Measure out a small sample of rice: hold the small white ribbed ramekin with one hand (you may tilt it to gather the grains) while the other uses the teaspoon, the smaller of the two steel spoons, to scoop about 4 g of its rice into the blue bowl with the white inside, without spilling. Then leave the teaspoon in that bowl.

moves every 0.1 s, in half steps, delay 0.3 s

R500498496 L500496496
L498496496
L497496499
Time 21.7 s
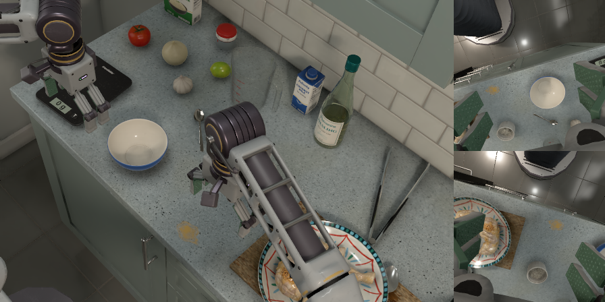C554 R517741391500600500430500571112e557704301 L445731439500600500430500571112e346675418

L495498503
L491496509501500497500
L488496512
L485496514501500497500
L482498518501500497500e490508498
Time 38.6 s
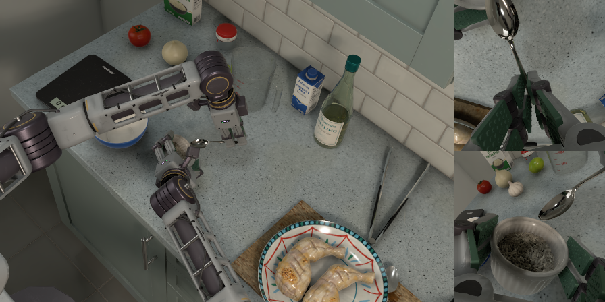C554 R492798463501549587567565463088e529766318 L526789467529596502495500600007e416753431

hold
hold
hold
hold
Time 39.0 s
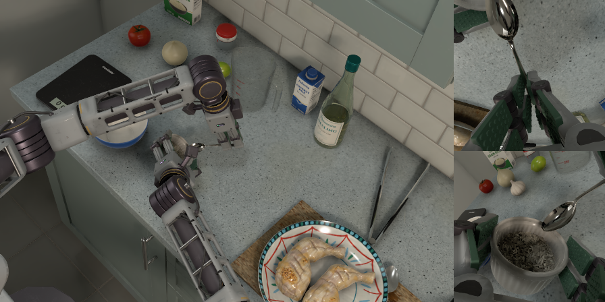C554 R492797463500549587567564463088e530765318 L524790467530595502494500600007e414754431

L499496498
R500496496 L500496500
hold
hold
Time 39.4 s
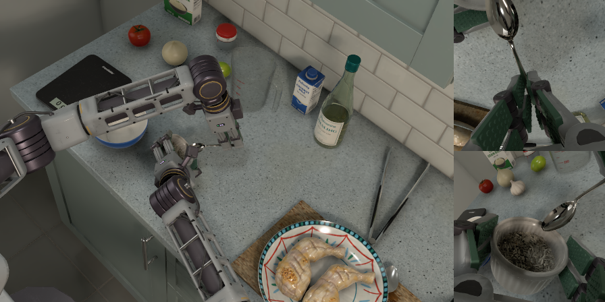C554 R492797463500549587567564463088e530765318 L524790466530595501494500600007e414754431

hold
L496498496
L493500495502500499500
L488502495501500497500
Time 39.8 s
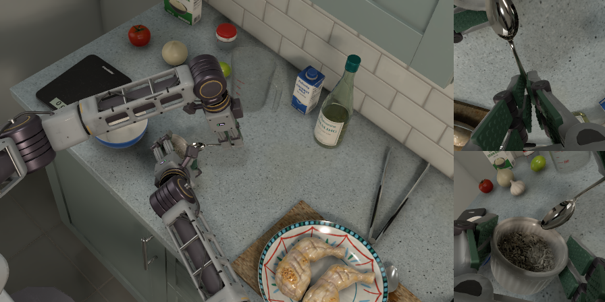C554 R492798463500549587567564463088e530765318 L525790467530595501494500600007e414754431

L482506495500500496500
L478508495501500493500
L479508493
L479508495500500496500
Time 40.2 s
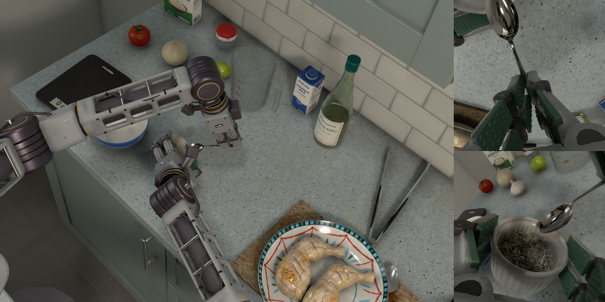C554 R492798463500549587567564463088e530765318 L523791466531595502494500600007e412755432

L479508495e479502503
L477506498499500503500
L476502496500500509500
L475500494500500518500
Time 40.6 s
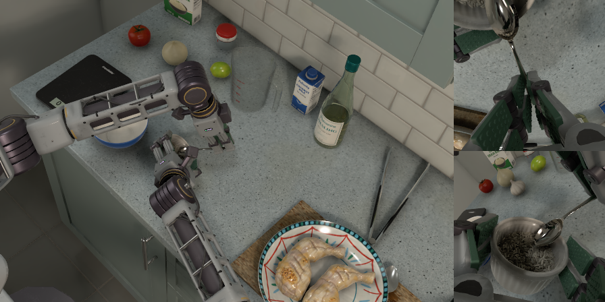C554 R492798463500549587567564463088e530765318 L519794466535594502494500600007e405758432

L478496495499500525500
L485492496498500528500
L493488495499500525500
L504484494499500516500
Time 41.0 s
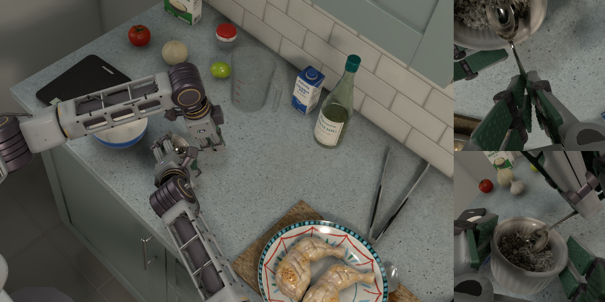C554 R492798463500549587567564463088e530765318 L513795466529596502494500600007e403757433

L510480497
L511476499503500492500
L510472497504500480500
L507474496501500475500
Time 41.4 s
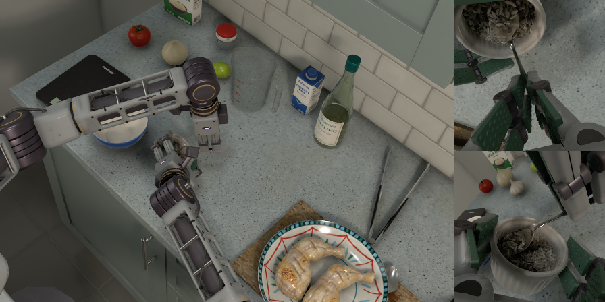C554 R492798463500549587567564463088e530765318 L512794465513599500494500600007e410753433

L507474496501500475500
L508478498500500478500
L513484498501500484500
L514498497501500497500
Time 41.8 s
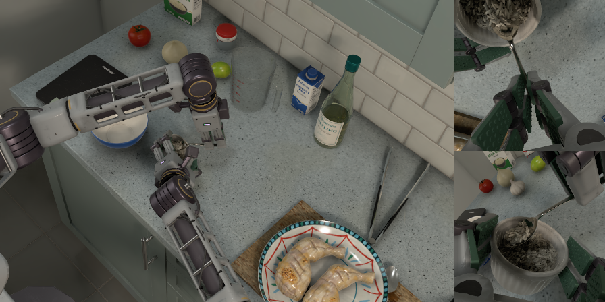C554 R492798463500549587567564463088e530765318 L514789466524597502494499600007e407753434

L516506497499500512500
L514512497499500525500
L512514496500500531500
L509510496501500533500
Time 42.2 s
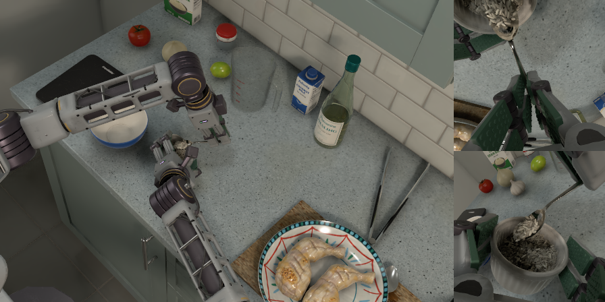C554 R492798463500549587567564463088e530765318 L517787466534594502494500600007e404755433

L504508496501500533500
L502504495499500525500
L500500496501500515500
hold
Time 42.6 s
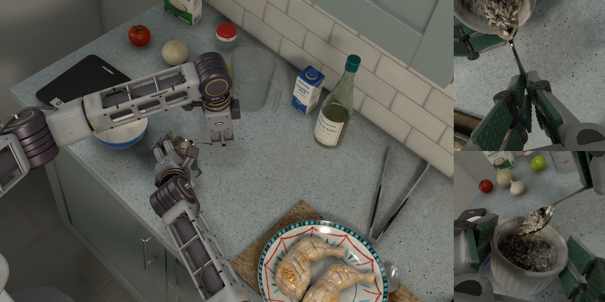C554 R492798463500549587567564463088e530765318 L520791466513599501494500600007e418750432

L498496496501500502500
hold
hold
hold
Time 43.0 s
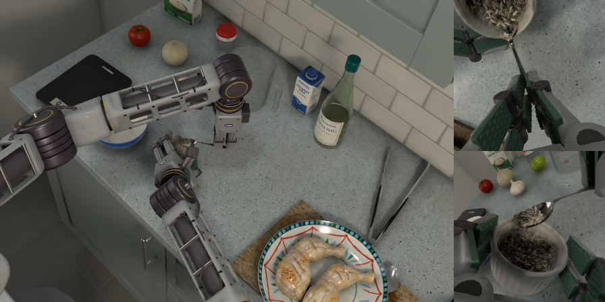C554 R492798463500549587567564463088e530765318 L520792466500600501495499600007e426746430

L500494496
L499490498
L503480501
L506474504
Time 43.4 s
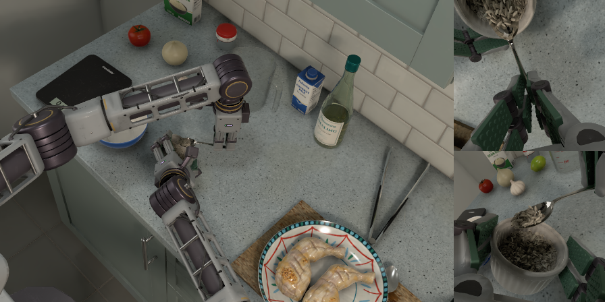C554 R492798463500549587567564463088e530765318 L520792466500600500495500600007e427746429

L507468510
L504466518
L491468527500502500500
L473478531500504500500
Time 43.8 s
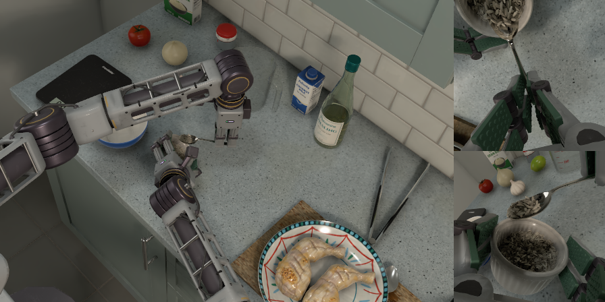C554 R492798463500549587567564463088e530765318 L521788467500600500495500600007e429743429

L445488534502504499500
L425500533502506499500
L411510533500508500500
L409518529498508501500e427512520
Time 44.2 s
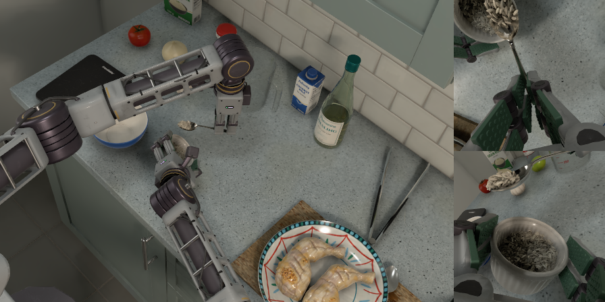C554 R492798463500549587567564463088e530765318 L518783474500600500496500600007e425741432

R506496495501502497500 L410524524498508501500
R519496493501502493500 L410526520500508500500
R536498491501500484500 L417528516498508496500
R551500490500500478500 L425526515499508494500
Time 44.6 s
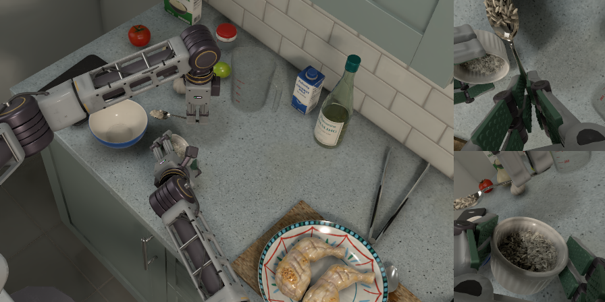C554 R492798463500549587567564463088e530765318 L501786481501600501501499600007e411744436

R560500491501502475500 L440518509498506487500
R566500490502502472500 L456508506497504481500
R566500490501502470500 L472498503497504472500
R566500490501502470500 L486490498497502466500
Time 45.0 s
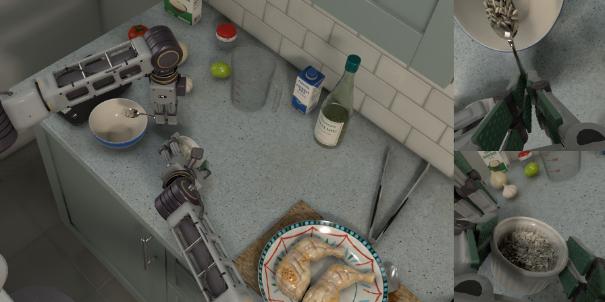C554 R499798462506549587574557463088e532764317 L482792485503600501508499600007e393748438

R565504488501502470500 L489484496496502464500
R564506489501502470500 L493484495498502463500
R564508489501502470500 L493484495497502462500
R564510491502502472500 L491484495497502462500
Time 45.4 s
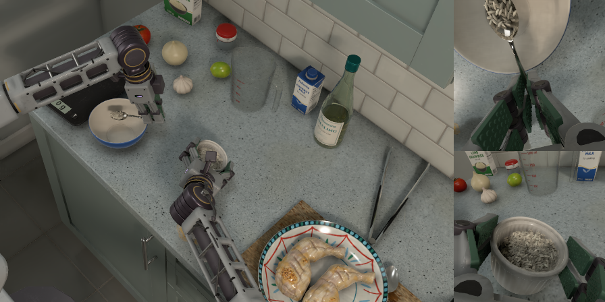C554 R514799460518545587584539462088e536762315 L476793487523597498510499599007e377750436

R562510490502502472500 L489484496498502461500e445498483
R564510489502502472500 L487486495498502461500
R557508490501500475500 L485486496498502461500
R548510490500500478500 L483486497497500462500
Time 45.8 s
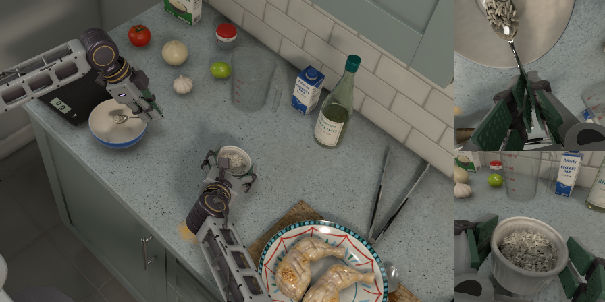C554 R528802459529539587590520461088e539761312 L474790486549587496511498599007e363751432

R530508492502502486500 L482486500495498462500
R513510494501502493500 L479488502495498462500
R503508496 L476488501495498462500
R501506497 L474488502495498462500
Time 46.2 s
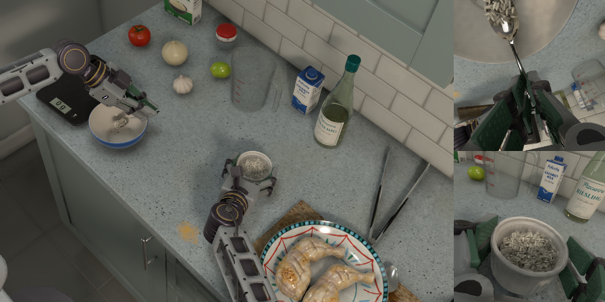C554 R540805458536532587592503461088e540761311 L471788486572569495511496599007e350750427

R498504496 L474490502496498464500
R498502496 L476490501496498469500
L480492501496498478500e502538477
L487496497497498486500e504522489
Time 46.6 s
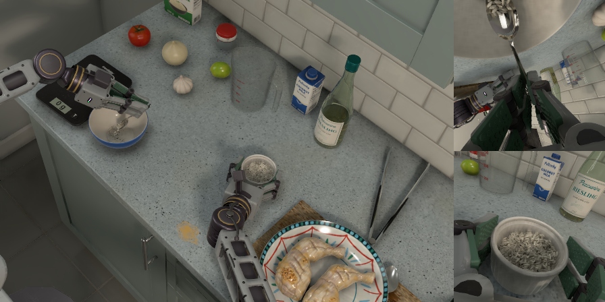C554 R542808457538531587592500460088e539763311 L466785487590543494508497600007e342757418

L496500497500498500500e504502503
L505506497500498513500e503480516
L512508496502498526500
L513514496502498535500
